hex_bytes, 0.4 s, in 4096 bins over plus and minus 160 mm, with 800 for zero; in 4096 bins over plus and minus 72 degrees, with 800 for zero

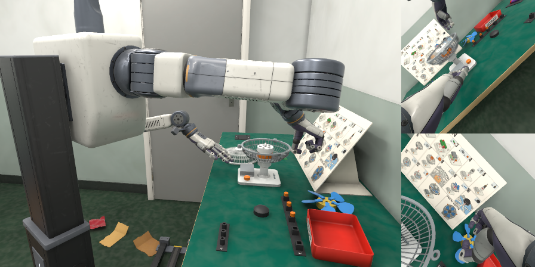R 355 335 859, 0 100 0, 99 0 13, 17, tips 17 23 106, 17 67 108, 6 44 74, -10 40 66, -22 39 60. L 22 449 1052, 8 100 -3, -94 9 33, 29, tips 56 -104 74, 26 -141 100, 4 -153 102, -18 -145 97, -40 -122 85. Base. Camera 1356, 0 29 96, 100 1 0

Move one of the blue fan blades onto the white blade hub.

5D8951B818047FF772DC07FE7E78008047DE805800800800800800800800800800800800800800800800B2F800800800800800800800800800800800800800800800800800800
